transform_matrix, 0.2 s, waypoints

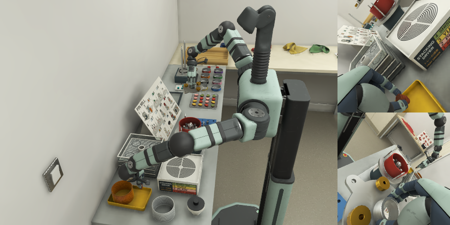R 390 -445 271, 0 0 -100, -1 100 0, 35, tips 13 15 104, 20 62 105, 6 63 105, -9 36 47. L 547 258 112, -1 0 -100, -1 100 0, 4, tips 13 -27 104, 13 -49 105, 6 -38 53, -8 -36 47. Base. Camera 187 1135 1118, 19 -81 -55, -98 -19 -5
right matrix: -1.000 -0.012 0.001 0.390 -0.012 1.000 0.004 -0.445 -0.001 0.004 -1.000 0.271; gripper: 0.035; thumb: 0.013 0.015 0.104; index: 0.020 0.062 0.105; middle: 0.006 0.063 0.105; ring: -0.009 0.036 0.047
left matrix: -1.000 -0.006 -0.008 0.547 -0.006 1.000 -0.003 0.258 0.008 -0.003 -1.000 0.112; gripper: 0.004; thumb: 0.013 -0.027 0.104; index: 0.013 -0.049 0.105; middle: 0.006 -0.038 0.053; ring: -0.008 -0.036 0.047
base: 0.000 0.000 0.000

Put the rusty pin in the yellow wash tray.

right matrix: -1.000 -0.012 0.002 0.390 -0.012 1.000 0.005 -0.444 -0.002 0.005 -1.000 0.273; gripper: 0.020; thumb: 0.016 0.045 0.094; index: 0.017 0.046 0.101; middle: 0.005 0.048 0.099
left matrix: -1.000 0.008 0.000 0.549 0.008 1.000 -0.001 0.264 0.000 -0.001 -1.000 0.086; gripper: 0.000; thumb: 0.014 -0.037 0.101; index: 0.015 -0.039 0.102; middle: 0.005 -0.038 0.053
